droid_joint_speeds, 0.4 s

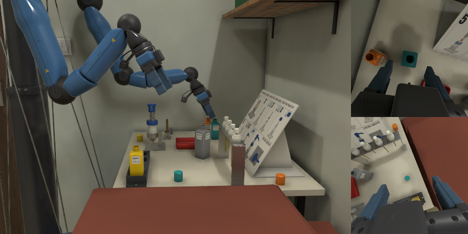R joints -5 11 126 0 -107 0, 540 -175 335, 50 5 -87, 9 -100 0, 94. L joints 19 17 80 -2 -70 4, 608 402 131, 42 17 -89, 38 -93 0, 68. Torso joints 784. Base. Camera 829 -1162 466, -24 95 -22, 97 25 -1

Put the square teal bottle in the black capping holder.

[0.00, -0.01, -0.01, 0.00, 0.02, 0.00, 0.00, 0.00, 0.01, 0.17, 0.00, -0.17, -0.01, 0.27, -0.058, 0.000, 0.000, 0.000]
